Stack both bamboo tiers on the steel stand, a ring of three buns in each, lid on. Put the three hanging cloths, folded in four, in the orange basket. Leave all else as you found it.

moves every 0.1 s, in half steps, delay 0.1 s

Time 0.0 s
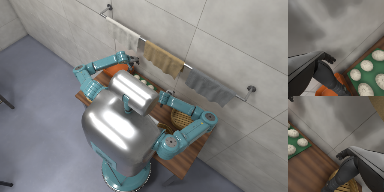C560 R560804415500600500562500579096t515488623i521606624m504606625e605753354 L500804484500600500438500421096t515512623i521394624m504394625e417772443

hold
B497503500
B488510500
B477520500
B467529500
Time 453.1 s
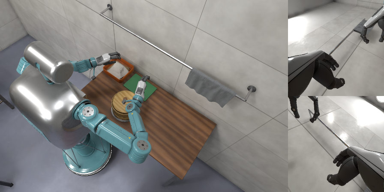C560 R522766426540554574513416553040t515519624i521574625m504574625e512738309 L473754460568556547440579493039t515480624i521426626m504426625e377786473

Le500434560
Le501430554
Le503428548
Le505426544
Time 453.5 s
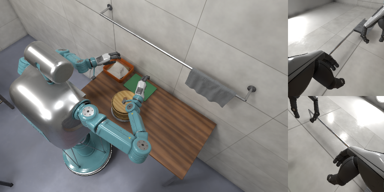C560 R522766426540554574513416553040t515519624i521574625m504574625e512738309 L473754460568556547440580493039t515480624i521426626m504426625e378772484

Le506422538
Le508420532
Le505440520
hold
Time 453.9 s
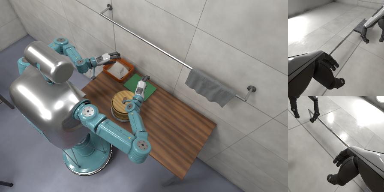C560 R522766426540554574513416553040t515519624i521574625m504574625e512737309 L473754460568556547440580493039t515480624i521426626m504426625e379757491

hold
hold
hold
B500499500
B501493499
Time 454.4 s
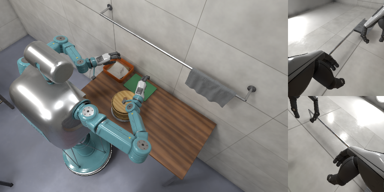C560 R522766426540554574513416553040t515519624i521574625m504574625e512737309 L473754460568556547440579493039t515480624i521426626m504426625e379757491

B504483498
B507472498
B509463497
B510455496
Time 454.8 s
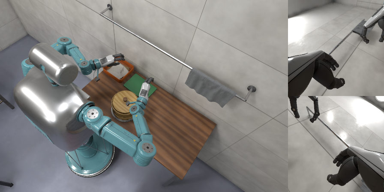C560 R533766420541554574513416553040t515519624i521574625m504574625e522737304 L485754454568556546440579493039t515480624i521426626m504426626e390757486

B511449495
B513443494
B514439494
B515437494
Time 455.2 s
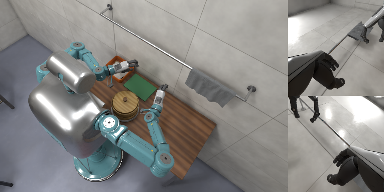C560 R560766405542554573514416553040t515519624i521574625m504574625e544737291 L513754440569556545439579494039t515480624i521426626m504426625e415757476

B515437494
B514438494
B513440495
B513443495
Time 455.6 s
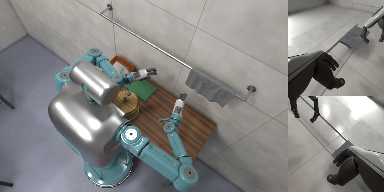C560 R587766390544554572515416553040t515519624i521574625m504574625e569737276 L540754426570556544439579495039t515480624i521426626m504426625e443757463

B512449495
B510456496
B508464497
B506473497
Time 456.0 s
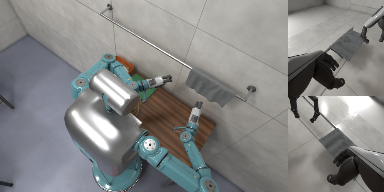C560 R604766380544554572516416553040t515519624i521574625m504574625e586737265 L558754416571556543439579496039t515480624i521426626m504426625e463757454

B504483498
B502493499
hold
hold
